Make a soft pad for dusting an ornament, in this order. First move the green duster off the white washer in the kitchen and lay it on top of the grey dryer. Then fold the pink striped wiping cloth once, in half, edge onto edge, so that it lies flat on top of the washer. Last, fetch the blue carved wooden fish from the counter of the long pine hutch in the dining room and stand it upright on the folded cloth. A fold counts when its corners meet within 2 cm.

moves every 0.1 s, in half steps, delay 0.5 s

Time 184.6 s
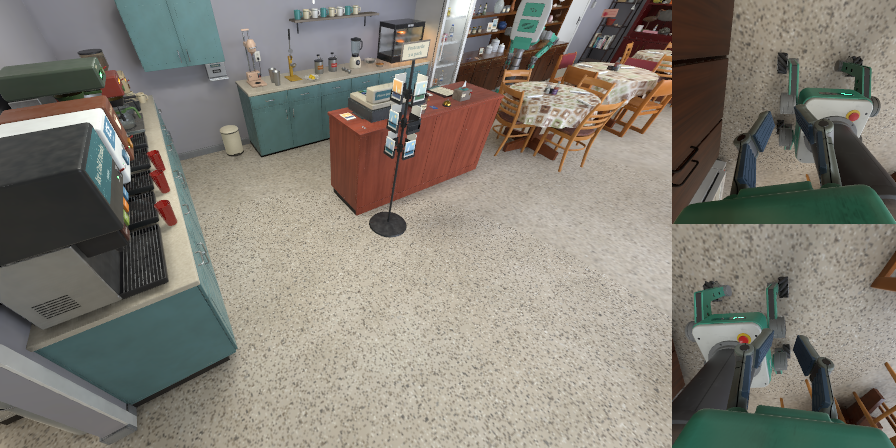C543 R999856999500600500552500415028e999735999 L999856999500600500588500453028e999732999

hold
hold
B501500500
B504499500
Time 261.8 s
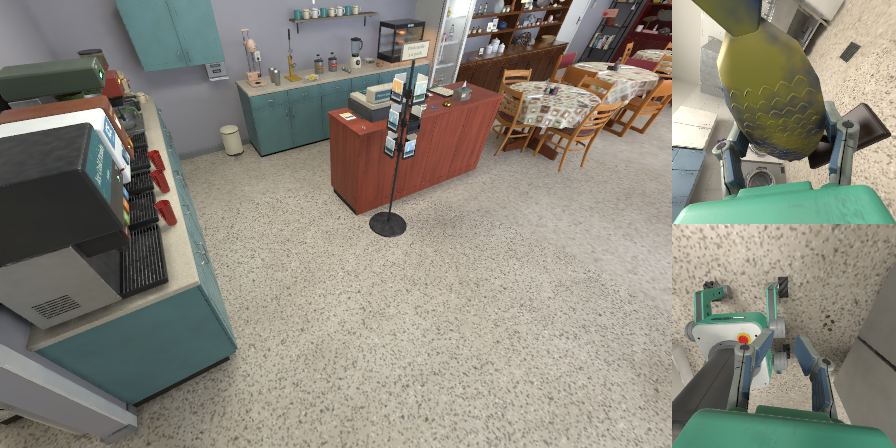C543 R000856000500600500458500591028e000735000 L000766000425522437473576559083e000671000

B548500508
B552500509
B557499509
B560499509
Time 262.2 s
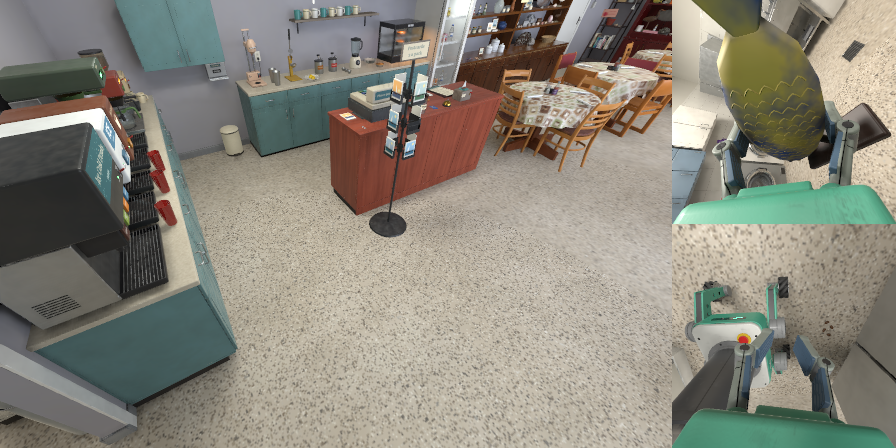C543 R000856000500600500456500590028e000735000 L000766000426522436473576559083e000671000

B564499510
B567500511
B570499512
B572499512
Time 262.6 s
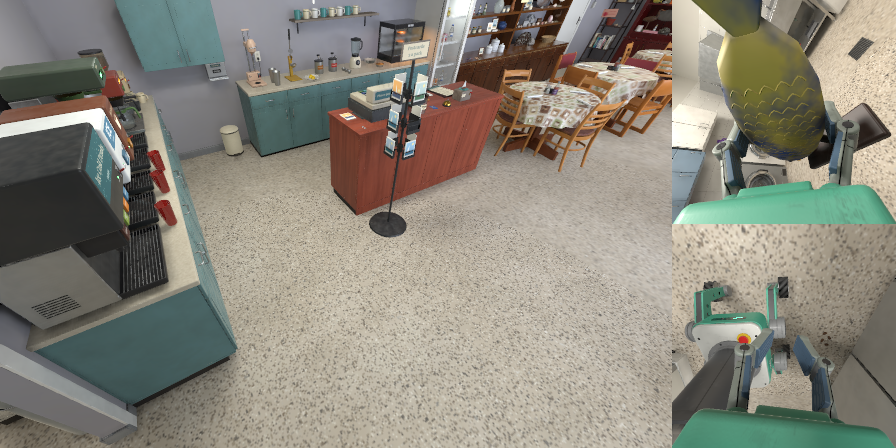C543 R000856000500600500454500589028e000735000 L000766000428522435471576558083e000671000

B574499512
B576500512
B576500512
B576499512
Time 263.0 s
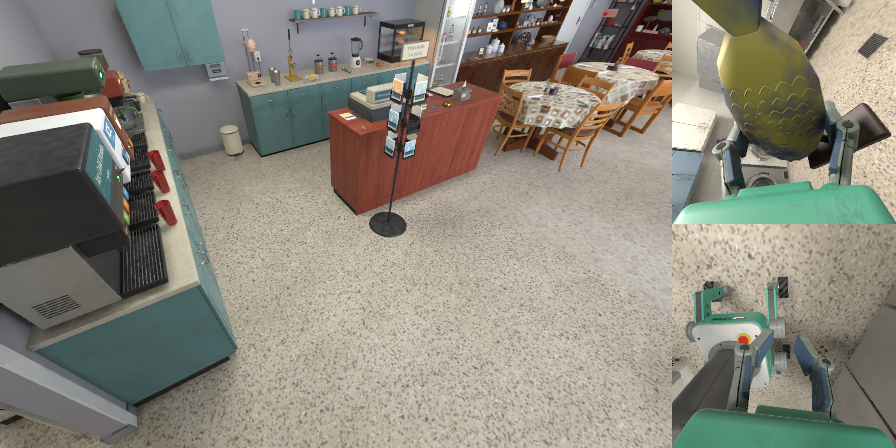C543 R000856000500600500452500588028e000735000 L000766000430523433470576557083e000671000

B576499512
B575499512
B575499512
B573499512
